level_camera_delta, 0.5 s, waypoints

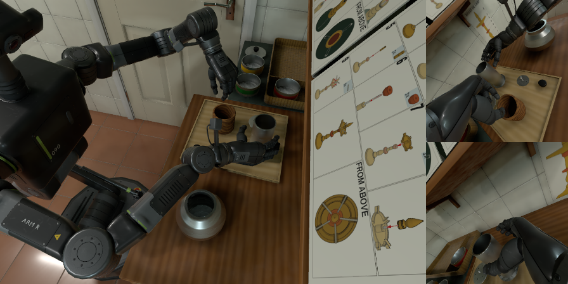R 148 602 483, 41 33 85, 90 0 -44, 85, tips 15 -3 124, 21 97 126, 4 97 125, -12 98 122, -28 98 106. L 32 591 640, 0 100 0, -66 0 76, 11, tips 15 -28 125, 15 -65 126, 6 -44 74, -10 -40 66, -22 -39 59. Base. Camera 760, 1 80 60, 100 -2 0

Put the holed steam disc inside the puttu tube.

R517525534500500500483t500511500i500491500m500490500r500490500l501494502 L500500500500500500499t500500500i500499500m500500501r500500500l500500500 B500500500
